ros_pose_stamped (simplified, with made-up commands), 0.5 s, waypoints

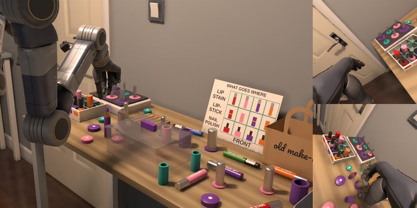R 404 -51 151, 1 1 -100, 86 51 1, 33, tips 15 23 124, 24 71 126, 6 70 126, -10 40 66, -21 39 60. L 382 378 192, 0 0 -100, -100 0 0, 96, tips 15 12 123, 21 -106 124, 4 -106 125, -13 -107 122, -28 -104 102. Base. Camera -341 -1016 539, 68 65 -33, 70 -72 2
right_pose: {position: {x: 0.4038, y: -0.0514, z: 0.1509}, orientation: {x: 0.497, y: 0.868, z: 0.006, w: 0.003}}
right_gripper: {position: 0.0329}
right_thumb: {thumb_x: 0.0150, thumb_y: 0.0228, thumb_z: 0.1242}
right_index: {index_x: 0.0240, index_y: 0.0711, index_z: 0.1255}
right_middle: {middle_x: 0.0064, middle_y: 0.0705, middle_z: 0.1255}
right_ring: {ring_x: -0.0099, ring_y: 0.0401, ring_z: 0.0662}
right_little: {little_x: -0.0212, little_y: 0.0389, little_z: 0.0598}
left_pose: {position: {x: 0.3821, y: 0.3785, z: 0.1918}, orientation: {x: 0.707, y: -0.707, z: -0.001, w: 0.001}}
left_gripper: {position: 0.0960}
left_thumb: {thumb_x: 0.0150, thumb_y: 0.0120, thumb_z: 0.1231}
left_index: {index_x: 0.0211, index_y: -0.1057, index_z: 0.1242}
left_middle: {middle_x: 0.0040, middle_y: -0.1062, middle_z: 0.1253}
left_ring: {ring_x: -0.0126, ring_y: -0.1069, ring_z: 0.1215}
left_little: {little_x: -0.0281, little_y: -0.1044, little_z: 0.1022}
base: {forward: 0.0000, left: 0.0000, turn_left: 0.000}

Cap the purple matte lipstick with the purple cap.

right_pose: {position: {x: 0.3941, y: -0.0798, z: 0.0847}, orientation: {x: 0.497, y: 0.868, z: 0.001, w: 0.003}}
right_gripper: {position: 0.0333}
right_thumb: {thumb_x: 0.0152, thumb_y: 0.0223, thumb_z: 0.1242}
right_index: {index_x: 0.0240, index_y: 0.0712, index_z: 0.1255}
right_middle: {middle_x: 0.0064, middle_y: 0.0706, middle_z: 0.1255}
right_ring: {ring_x: -0.0099, ring_y: 0.0400, ring_z: 0.0660}
right_little: {little_x: -0.0209, little_y: 0.0388, little_z: 0.0598}
left_pose: {position: {x: 0.3820, y: 0.3785, z: 0.1918}, orientation: {x: 0.707, y: -0.707, z: -0.001, w: 0.001}}
